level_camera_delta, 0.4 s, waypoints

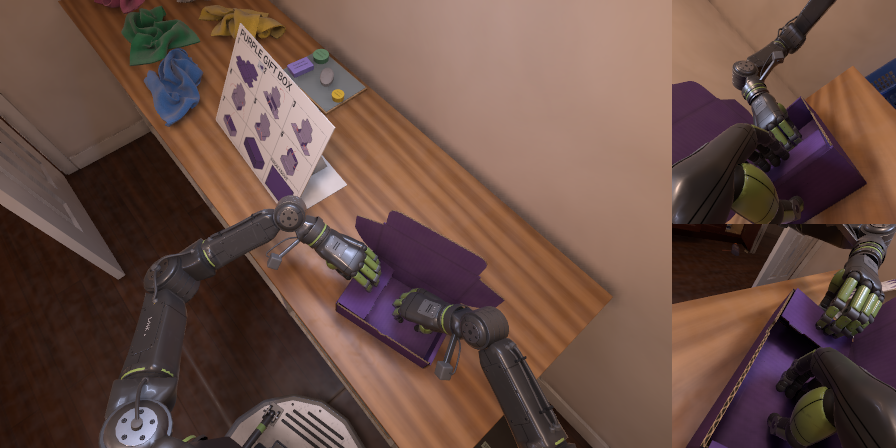R 171 888 197, 0 100 1, -81 -1 58, 26, tips 15 26 124, 21 68 125, 4 68 125, -13 68 121, -27 70 109. L 50 839 281, 38 91 -17, -75 41 51, 47, tips 15 -18 124, 21 -80 126, 4 -80 125, -12 -79 121, -28 -81 109. Base. Camera 1666, 0 89 45, 100 0 0

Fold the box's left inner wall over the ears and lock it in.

R499517499499500501485t502505500i500500500m500500500l500500500 L502522503525497520487t500492499i500505500m500504500r500506500l500506500 B500500500
